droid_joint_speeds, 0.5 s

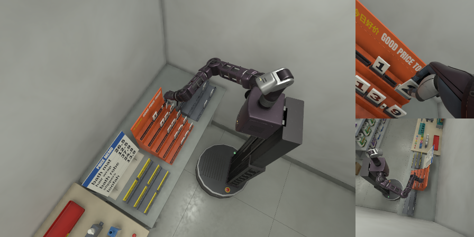R joints 66 33 -85 102 22 -80 86, 563 -85 325, 15 -3 -99, 97 -19 16, 1, tips 12 30 104, 21 43 105, 5 44 106, -8 35 47, -18 35 43. Torso joints 874. Base. Camera 278 558 1483, 14 -42 -90, -95 -30 -1

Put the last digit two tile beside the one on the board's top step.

[0.11, -0.34, -0.26, -0.66, 0.07, 0.38, 0.07, 0.99, 0.000, 0.000, 0.000, 0.000, 0.000, 0.000, 0.000, 0.000, 0.000, 0.000, 0.000, 0.000, 0.000, 0.000, 0.000, 0.001, 0.000, 0.000, 0.000]
